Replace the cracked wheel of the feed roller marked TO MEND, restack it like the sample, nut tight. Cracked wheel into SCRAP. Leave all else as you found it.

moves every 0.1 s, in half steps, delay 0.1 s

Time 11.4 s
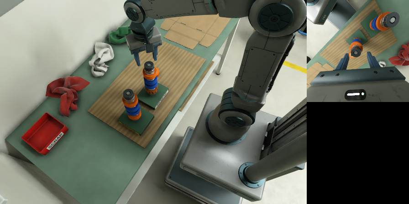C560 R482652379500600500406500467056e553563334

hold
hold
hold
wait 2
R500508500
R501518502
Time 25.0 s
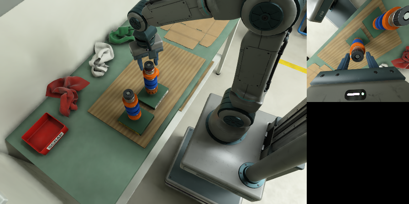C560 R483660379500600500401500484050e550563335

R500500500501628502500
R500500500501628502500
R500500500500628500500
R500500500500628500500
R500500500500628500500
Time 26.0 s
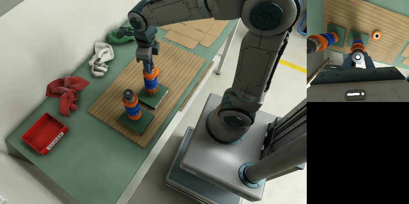C560 R483660379500600500530500595036e550563335

R500500500500498500490
R500500500500462500500
R500500500500414500500
R501500502500380500500
R501498502500372500500
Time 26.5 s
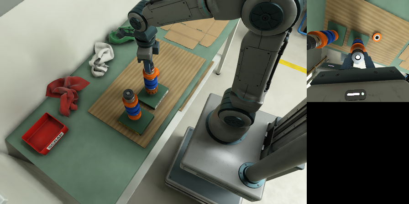C560 R483660379500600500494500600036e550563335

R501498502500372500500
R499500503500374500500
R499498503500372500500
R499498503500372500500
R499498503500372500500
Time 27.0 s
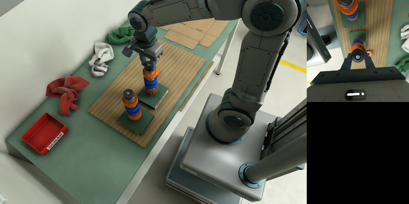C560 R483660379500600500408500539036e550563335

R499498503500372500500
R499498503500372500500
R497498503500374500500
R497498503500374500500
R497498503500372500500
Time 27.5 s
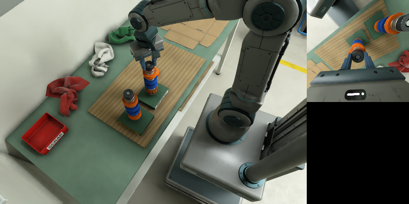C560 R483660379500600500423500436036e550563335

R497498503500372500500
R497498503500372500500
R496498501500372500500
R496498501500372500500
R496498501500372500500
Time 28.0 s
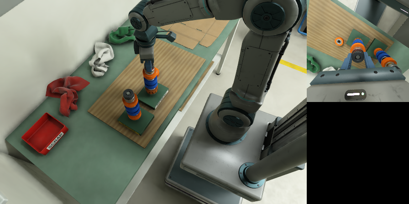C560 R483660379500600500523500403036e550563335

R496498501500372500500
R496498501500372500500
R498498501500372500500
R498498501500372500500
R498498501500372500500
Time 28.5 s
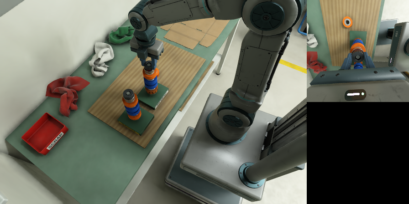C560 R483660379500600500594500466036e550563335

R498498501500372500500
R498498501500376500500
R498500501500412500500
R498500501500460500500
hold
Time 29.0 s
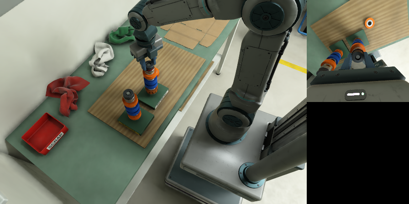C560 R483660379500600500578500562036e550563335

hold
R500500500500500500514
hold
hold
hold
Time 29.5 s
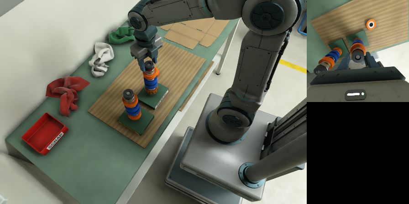C560 R483660379500600500576500565050e550563335

R500500500500504500500
R500500500500540500500
R500500500500586500500
R500500500500618500500
R500500500500626500500
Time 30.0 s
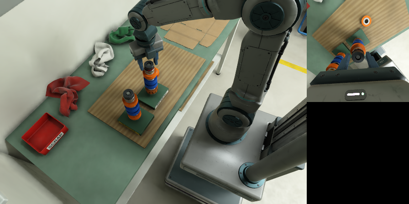C560 R483660379500600500595500533050e550563335

R500500500502628499500
R500500500502628499500
R500498500500628500500
R500498500500626500500
R500500500500626500500
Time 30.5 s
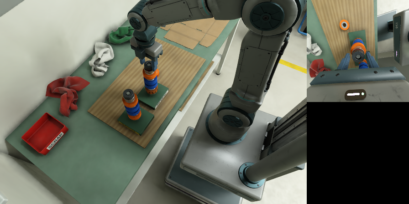C560 R483660379500600500564500423050e550563335

R500502500500626500500
R500500500500628500500
R500500500500628500500
R500500500500628500500
R500500500501628502500
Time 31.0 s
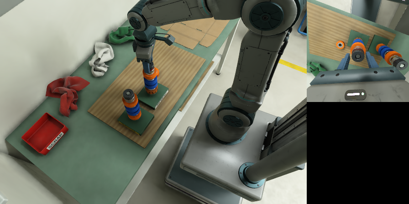C560 R483660379500600500460500408050e550563335

R500500500501628502500
R500500500500626500500
R500500500500626500500
R500500500500628500500
R502498499500628500500
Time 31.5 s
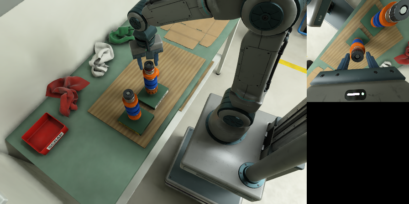C560 R483660379500600500400500494050e550563335

R500500500500628500500
R498500501500626500500
R500500500500626500500
R500498500500628500500
R500500500500628500500
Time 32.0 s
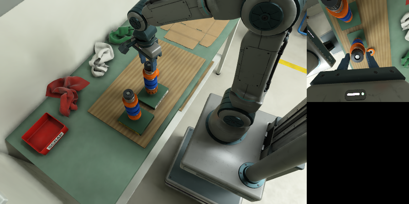C560 R483660379500600500450500587050e550563335

R500500500502628499500
R502500499502624499460
R500500500501588502460
R500500500501540502460
R500500500500508500490
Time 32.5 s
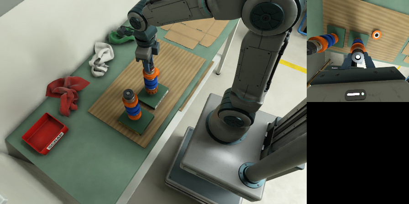C560 R483660379500600500530500595037e550563335

R500500500500496500490
R500500500500460500490
R500500500500414500500
R501500502500382500500
R501500502500374500500
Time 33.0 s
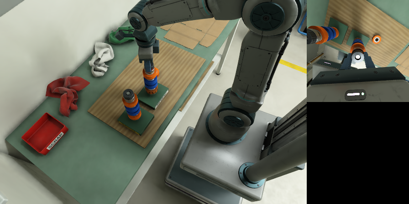C560 R483660379500600500482500598037e550563335

R501500502500372500500
R501500502500372500500
R499500503500372500500
R499500503500374500500
R499500503500374500500
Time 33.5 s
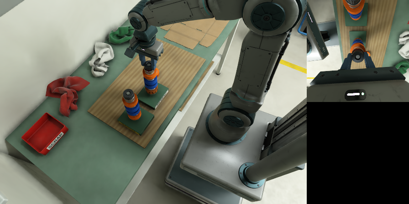C560 R483660379500600500408500539037e550563335

R499500503500372500500
R499500503500372500500
R499500503500372500500
R497500503500372500500
R497500503500372500500
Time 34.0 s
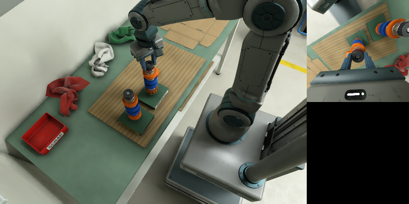C560 R483660379500600500431499427037e550563335

R497500503502372499500
R497500503500372500500
R496500501500372500500
R496500501500374500500
R496500501500374500500
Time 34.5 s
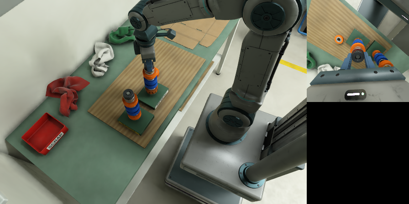C560 R483660379500600500523500403037e550563335

R496500501500372500500
R496500501500372500500
R498500501500372500500
R498500501500372500500
R498500501500372500500
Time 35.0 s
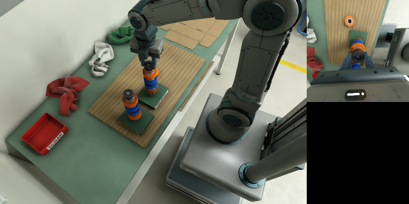C560 R483660379500600500599500487037e550563335

R498500501500372500500
R498500501500376500500
R498500501500412500500
R500500500500460500500
hold
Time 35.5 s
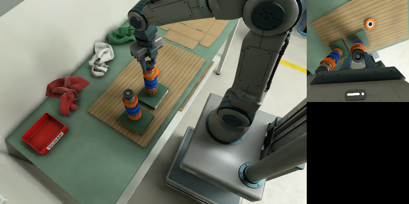C560 R483660379500600500577500564037e550563335

hold
R500500500500500500513
hold
hold
hold
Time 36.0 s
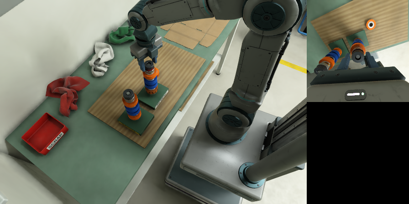C560 R483660379500600500576500565050e550563335

R500500500500502500500
R500500500500538500500
R500500500500586500500
R500500500500618500500
R500500500500626500500
R500500500500628500500
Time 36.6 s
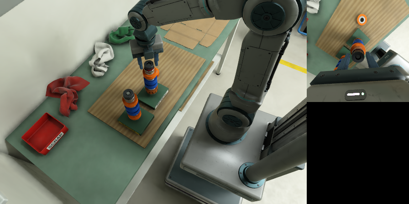C560 R483660379500600500600500501050e550563335

R500500500500628500500
R500500500500628500500
R500500500500628500500
R500500500500628500500
R500500500500626500500
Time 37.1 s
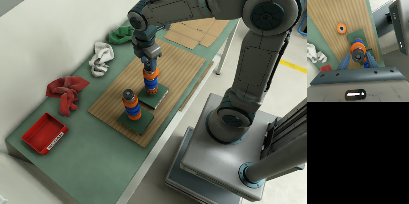C560 R483660379500600500545500411050e550563335

R500500500500626500500
R500500500500626500500
R500500500500628500500
R500500500500628500500
R500500500500628500500
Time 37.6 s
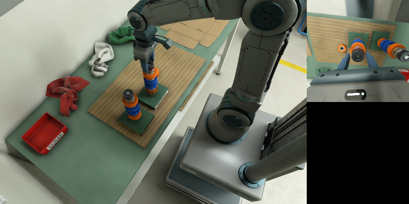C560 R483660379500600500441500419050e550563335

R500500500500626500500
R500500500500626500500
R500500500500628500500
R500498500500628500500
R500498500502628499500
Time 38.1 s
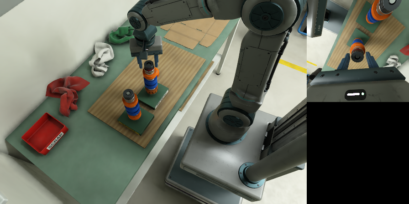C560 R483660379500600500401500516050e550563335

R500500500502626499500
R500500500501626502500
R500500500501628502500
R500500500500628500500
R500500500500626500500
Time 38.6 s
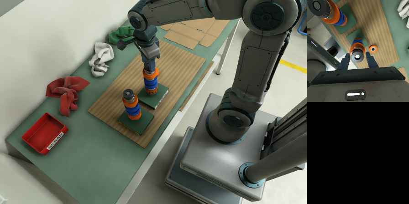C560 R483660379500600500470500595050e550563335

R500500500500624500460
R502500499500588500460
R500500500500542500460
hold
R500500500500496500500
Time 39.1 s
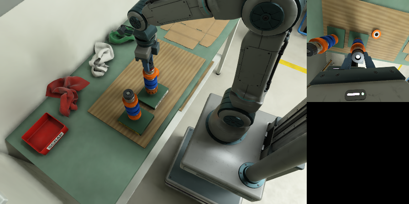C560 R483660379500600500531500595037e550563335

R500500500500460500500
R500500500500412500500
R501500502500382500500
R501500502500374500500
R501500502500372500500
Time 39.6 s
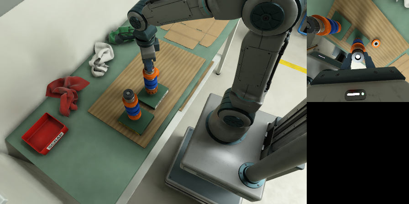C560 R483660379500600500471500596037e550563335

R501500502500372500500
R501500502500372500500
R499500503500374500500
R499500503500374500500
R499500503500372500500
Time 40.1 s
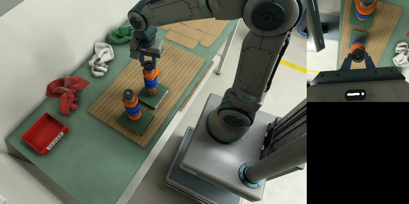C560 R483660379500600500400500507037e550563335

R499500503500372500500
R499500503500372500500
R497500503500372500500
R497500503500372500500
R497500503500372500500
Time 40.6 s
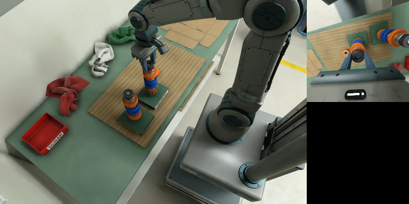C560 R483659379500600500449500414037e551563335

R497500503500374500500
R496500501500374500500
R496500501500372500500
R496500501500372500500
R496500501500372500500
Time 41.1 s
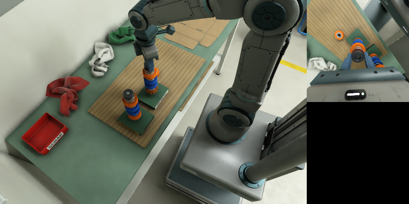C560 R483659379500600500554500416037e551563335

R496498501500372500500
R498498501500372500500
R498496501500372500500
R497496499500372500500
R497494499500372500500
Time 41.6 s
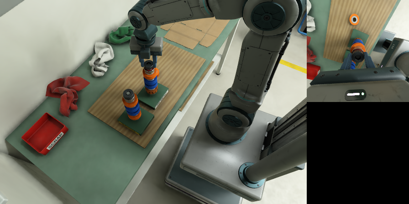C560 R483659379500600500600500510037e551563335

R500494500500376500500
R500498500500414500500
R500500500500460500500
R500500500
hold
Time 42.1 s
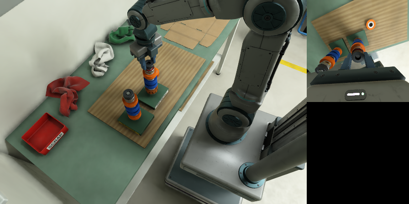C560 R483659379500600500576500565037e551563335

hold
R500486500
R501472502
R498456505500508500500
R494452513500518500500
R482472528500540500500
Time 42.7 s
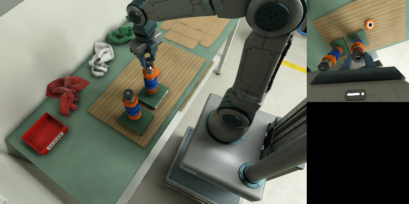C560 R482652380500600500578500563037e552563334

R475502543500562500500
R467534557500584500500
R463552562500598500500e428516537
R464566560500604500500
R465572555500606500500
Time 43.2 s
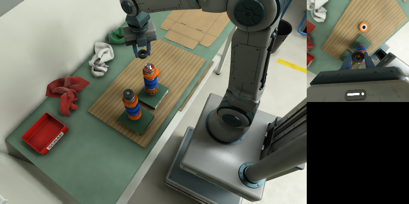C560 R475657392500600500600500503037e538566342

R471578549502608499500
R476582545500608500500
R476588539500606500500
R479590535501606502500
R480592533502608499500
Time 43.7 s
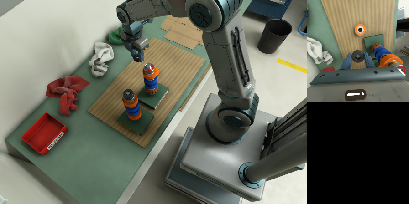C560 R469676403500600499569499428037e523572349

R480592533500606500500
R480594533500602500500e420556519
R481596530500592500500
R486592520500568500500
R492584513500542500500
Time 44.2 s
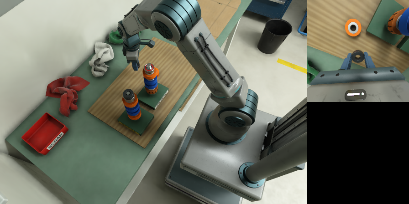C560 R464702412500600500481500402037e501588356

R498564507500520500500
R498542501500508500500
R499524498
R502516499
hold
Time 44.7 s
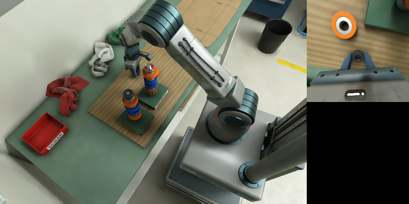C560 R463715413500600500467500405037e497594360

R500502500
hold
hold
R500502500500500500519
hold
hold
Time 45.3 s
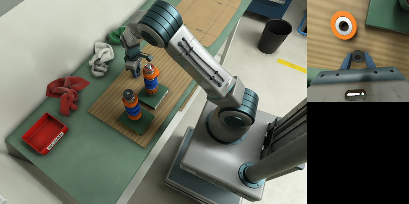C560 R463716413500600500468500405055e496594360

hold
R500494500
R500482500
R502462499498504501500
R507438495495510498500
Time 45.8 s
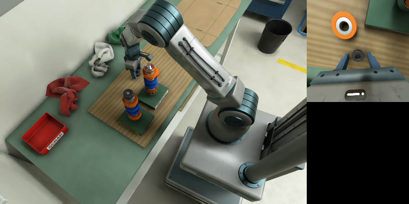C560 R463713413500600500467500406056e498592359

R520422484485528493505
R536416470469552486500
R546416458457570482505
R549418454451580477500e520488508
R549418453451584475504
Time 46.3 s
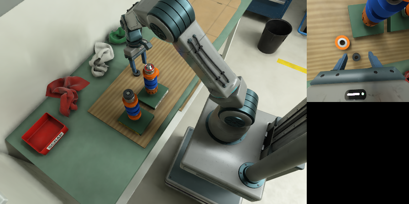C560 R470694407505597477434486426065e503587357

R547418453449584476500
R546416456449584478504
R546418456449586478500
R540422458449582478503
R536428464455574480500
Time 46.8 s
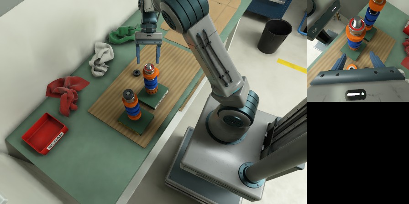C560 R483672394486576437401487506076e514581360

R528442473462558484500
R519458482474540488500
R509478490485522493500
R503492497
hold
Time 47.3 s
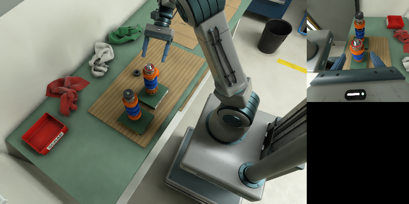C560 R487663390471564429408500539076e520577359

hold
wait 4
R497504492e494500494
R495510485
R489520470
R486526461
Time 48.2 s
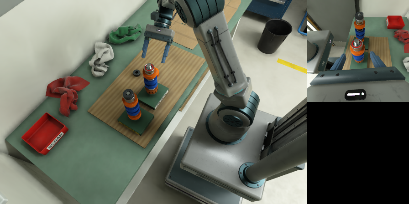C560 R487664389471564429408500538076e519577358

R485526459
R486524461
R489518470
R492512479
R495504491
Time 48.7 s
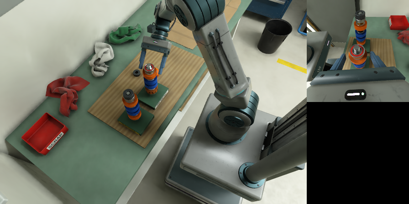C560 R483670379471564429408500538076e518576354

hold
R500500500
R502500499500500500460
R500500500500500500460
R500500500500500500460
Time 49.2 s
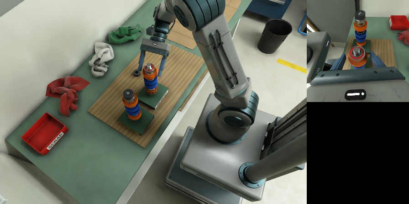C560 R483670378471564429408500538056e518576354

R500500500500500500490
R500498500500500500490
R500488500500500500490
R500472500
R502444499
R503420501
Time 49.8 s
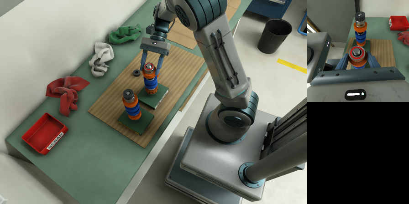C560 R483668378471565429408500538056e520575353

R506404504
R509402507
R524420519
R539448532
R553492547
